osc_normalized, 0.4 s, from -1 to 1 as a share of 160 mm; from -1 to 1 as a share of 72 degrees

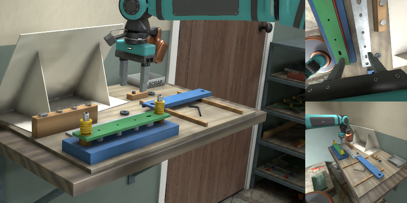R 470 417 145, -1 0 -100, 90 44 0, 65. Base. Camera -734 896 493, 87 -39 -29, -39 -92 7

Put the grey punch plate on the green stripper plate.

[0.125, 0.191, -0.133, -0.001, -0.005, -0.024, -0.18, 0.000, 0.000, 0.000]
